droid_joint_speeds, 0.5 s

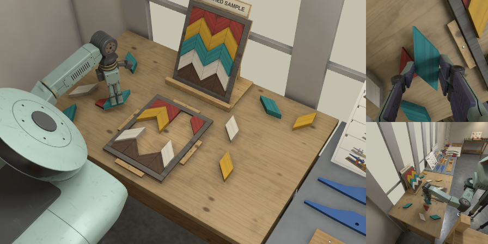R joints -81 103 78 88 77 102 23, 669 311 928, 0 0 -100, -54 -84 0, 41. Torso joints 588. Base. Camera -202 -659 2177, 54 40 -74, 57 -82 -3

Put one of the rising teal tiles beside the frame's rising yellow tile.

[0.02, 0.02, -0.10, 0.54, -0.14, -0.04, -0.26, 0.70, 0.000, 0.000, 0.000, 0.000]
